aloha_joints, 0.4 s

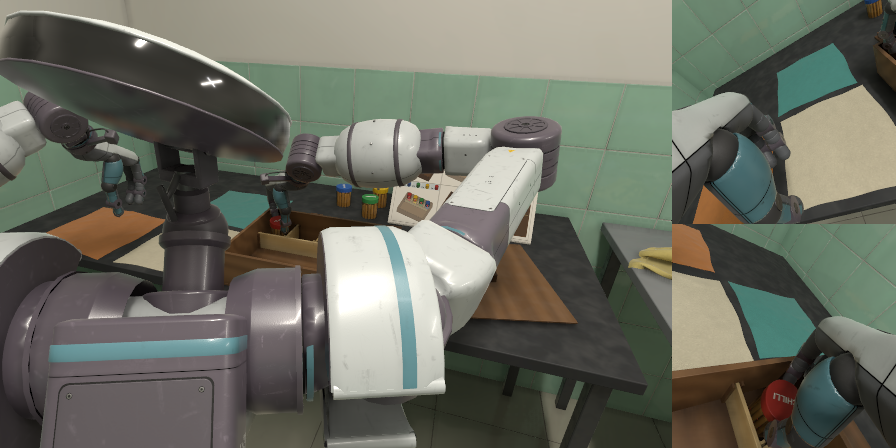R joints -33 135 73 115 62 -54 61, 779 -67 861, 10 3 -99, 92 37 11, 31, tips 21 22 154, 22 91 155, 9 56 78. L joints 121 69 -61 124 75 -83 42, 681 277 958, 0 0 -100, -98 20 0, 48, tips 21 -24 153, 30 -92 154, 6 -92 154. Torso joints 228. Base. Camera -237 -115 1334, 90 -9 -43, -9 -100 3
[2.112, 1.201, -1.058, 2.169, 1.308, -1.441, 0.738, 0.40, 0.021, -0.024, 0.153, 0.030, -0.092, 0.154, 0.006, -0.092, 0.154, -0.579, 2.353, 1.267, 2.014, 1.087, -0.944, 1.060, 0.26, 0.021, 0.022, 0.154, 0.022, 0.091, 0.155, 0.009, 0.056, 0.078, 0.228, 0.000, 0.000, 0.000]

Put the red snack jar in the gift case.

[2.112, 1.201, -1.058, 2.169, 1.308, -1.441, 0.738, 0.40, 0.021, -0.023, 0.153, 0.030, -0.092, 0.154, 0.006, -0.092, 0.154, -0.581, 2.352, 1.266, 2.016, 1.083, -0.943, 1.063, 0.24, 0.021, 0.023, 0.153, 0.022, 0.091, 0.155, 0.009, 0.056, 0.079, 0.228, 0.000, 0.000, 0.000]
